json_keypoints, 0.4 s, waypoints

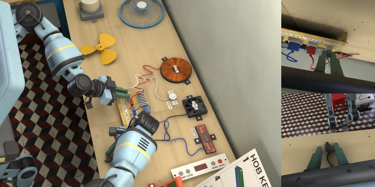R 485 -181 18, -65 2 -76, 3 100 1, 33. L 639 34 53, 81 -13 -57, 16 99 0, 13. Camera 381 -671 1139, 24 52 -82, 91 -42 0
{"right": {"points": [563.2, -183.7, 109.0, 484.0, -207.1, 18.0, 485.7, -154.4, 18.3]}, "left": {"points": [541.9, 50.1, 121.4, 641.6, 50.7, 52.7, 636.4, 18.3, 52.6]}}

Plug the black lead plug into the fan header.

{"right": {"points": [564.3, -184.9, 105.3, 485.0, -208.2, 14.4, 486.6, -155.5, 14.7]}, "left": {"points": [543.3, 49.6, 121.3, 640.8, 44.2, 50.9, 637.6, 24.4, 50.8]}}
